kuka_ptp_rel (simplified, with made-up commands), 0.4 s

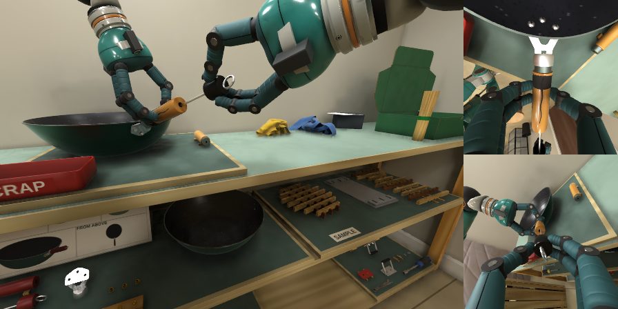R joints 149 36 -124 121 -42 -32 -60, 419 190 958, 19 93 -32, 56 -37 -74, 17, tips 0 -16 144, 12 19 147, -12 18 146. L joints 137 114 -111 118 -65 64 17, 444 350 911, 19 -34 -92, 97 -10 24, 21, tips 0 20 146, 12 -17 145, -12 -17 145. Torso joints 374. Base. Camera 177 43 941, 85 44 -30, 46 -89 0

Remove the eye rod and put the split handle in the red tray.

R: PTP_REL {A1 -0.53, A2 15.22, A3 0.07, A4 9.87, A5 -4.46, A6 5.59, A7 -3.36}
R: GRIP(2.4)
L: PTP_REL {A1 0.05, A2 -0.08, A3 0.64, A4 1.52, A5 -0.40, A6 -0.03, A7 1.90}
L: GRIP(6.2)
SET_torso({t1 1.0})
